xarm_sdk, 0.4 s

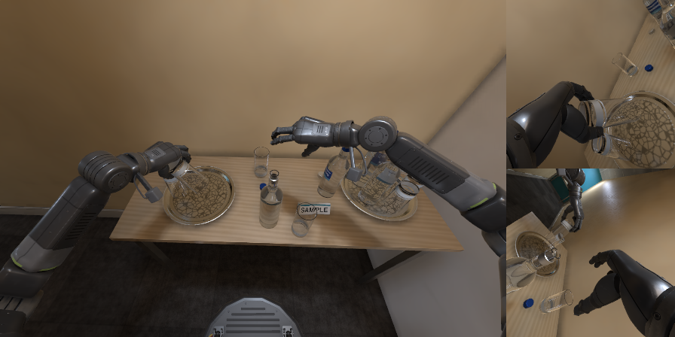R 504 -111 325, 49 32 -81, 11 90 42, 92, tips 15 -7 125, 24 100 125, 6 100 125, -10 40 66, -22 39 60. L 488 238 254, 42 4 -91, -74 59 -32, 53, tips 16 -11 124, 23 -79 125, 6 -80 125, -10 -43 56, -22 -41 51. Base. Head 0 47. Camera 76 0 698, 67 0 -74, 0 -100 0
right.set_servo_cartesian([503.9, -110.6, 324.6, 152.5, 23.7, 161.1])
right.set_gripper_position(817)
right.move_thumb(15.5, -7.0, 124.6)
right.move_index(23.7, 100.1, 125.1)
right.move_middle(6.4, 100.5, 125.4)
right.move_ring(-10.0, 39.9, 66.1)
right.move_little(-21.6, 38.7, 59.6)
left.set_servo_cartesian([488.3, 237.9, 254.2, -160.7, 15.8, -122.9])
left.set_gripper_position(470)
left.move_thumb(16.0, -11.3, 124.4)
left.move_index(23.1, -79.1, 125.5)
left.move_middle(5.8, -79.6, 125.0)
left.move_ring(-9.8, -43.1, 55.7)
left.move_little(-22.0, -41.5, 50.8)
base.move(0.0, 0.0, 0.0)
head.move(-0.1, 47.0)

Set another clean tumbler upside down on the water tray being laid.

right.set_servo_cartesian([502.0, -128.3, 296.8, 170.1, 31.7, 170.2])
right.move_thumb(15.6, -8.0, 123.9)
right.move_index(23.8, 100.1, 125.1)
right.move_middle(6.5, 99.9, 125.4)
right.move_ring(-10.1, 39.9, 66.1)
right.move_little(-21.0, 38.8, 59.0)
left.set_servo_cartesian([487.3, 270.6, 203.6, -172.9, 28.8, -128.5])
left.set_gripper_position(341)
left.move_thumb(19.8, -60.2, 107.5)
left.move_index(21.8, -52.6, 119.1)
left.move_middle(5.9, -55.6, 117.8)
left.move_ring(-9.9, -43.4, 55.6)
left.move_little(-21.6, -41.5, 50.8)
base.move(0.0, -0.2, 0.0)
head.move(0.0, 47.0)
